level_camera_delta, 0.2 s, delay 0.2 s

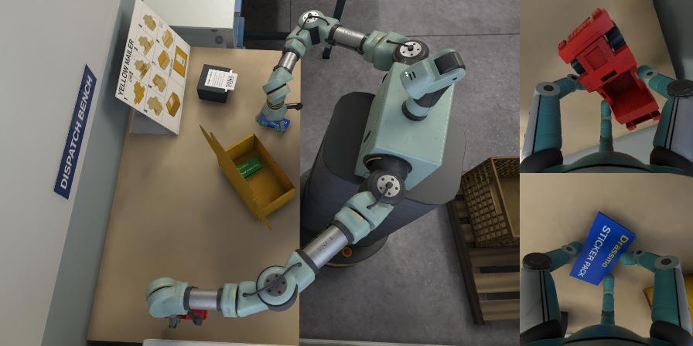R 67 1260 679, 0 100 0, -44 0 -90, 54, tips 0 -47 147, 23 18 139, -22 18 139. L -224 1180 26, 0 100 0, -15 0 -99, 60, tips 0 57 146, 24 -17 142, -23 -14 141. Base. Camera 1278, 1 94 35, 100 -1 0

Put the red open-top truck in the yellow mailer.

R500442500500500500485t500514498i499492498m501492498 L500500500500500500485t500474497i497518495m497510499 B500500500
